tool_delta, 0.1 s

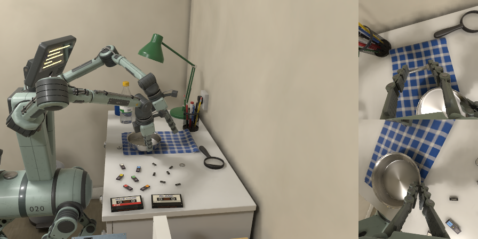R -97 601 1233, 8 91 41, 40 35 -85, 4. L 0 559 1363, 48 87 16, 20 6 -98, 56. Camera 641, 2 36 93, 100 -5 0

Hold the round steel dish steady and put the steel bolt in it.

R500499499501500500496 L455510470495489511492
